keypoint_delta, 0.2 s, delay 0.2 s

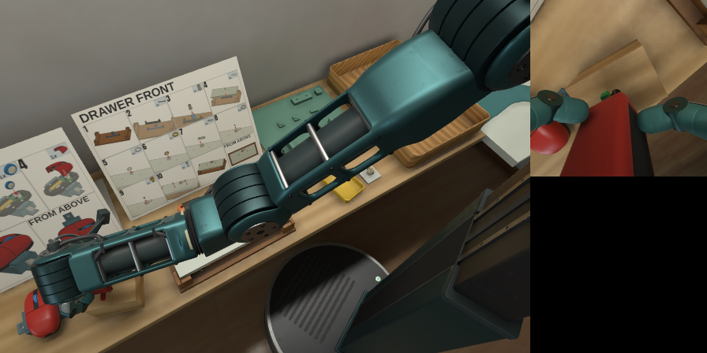R -309 695 182, -2 100 -1, 68 1 -73, 45, tips 0 -36 142, 22 13 137, -27 16 138. Base. Camera 831, 2 85 53, 100 -3 0

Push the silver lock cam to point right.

R500500500488500515514500487t500495506i512507509m492504508 B500500500
